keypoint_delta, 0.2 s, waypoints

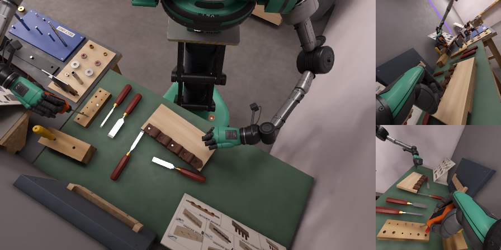R -430 731 337, 39 92 5, 67 -24 -70, 30, tips 14 17 124, 21 58 124, 4 66 125, -12 63 122, -28 84 110. L 101 804 227, -50 87 0, 87 50 1, 0, tips 21 -44 81, 18 -48 125, 6 -44 74, -10 -40 66, -22 -39 60. Base. Camera 1732, 3 94 33, 100 -4 0

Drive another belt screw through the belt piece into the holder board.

R501498500510497489490504510t500538488i499490496m501480490r501493498 L500500500t500500500i499500500r500500500l500500500 B500500500
